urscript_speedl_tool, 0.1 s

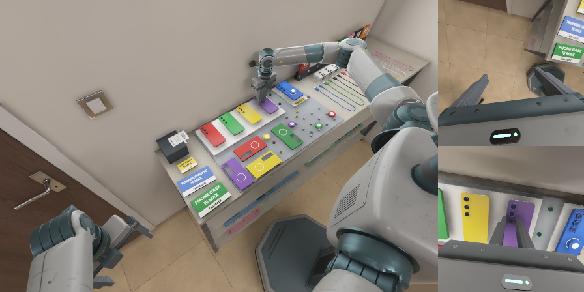R 184 809 860, 0 100 0, 82 0 57, 25. L -282 613 73, 0 100 0, 59 0 81, 128. Base. Camera 866, -5 82 57, 100 6 0

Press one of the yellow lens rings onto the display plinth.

speedl(in_tool([-0.099, 0.089, -0.037, 0.00, 0.00, 0.00]), a=5) # right
rq_move(204) # right
speedl(in_tool([0.000, 0.000, 0.000, 0.00, 0.00, 0.00]), a=5) # left
rq_move(0) # left
set_base([0.000, 0.000, 0.00])
